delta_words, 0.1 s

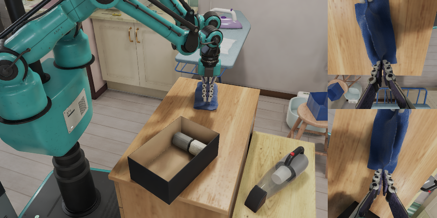R 152 652 1009, -1 100 1, 99 1 -15, 2. L 176 652 1172, 0 100 0, -99 0 15, 3. Camera 715, -2 57 82, 100 4 0

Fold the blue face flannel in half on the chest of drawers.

R right 24 down 23 near 6 tipaway 0 close 2 L right 24 down 24 near 6 tipaway 0 close 3
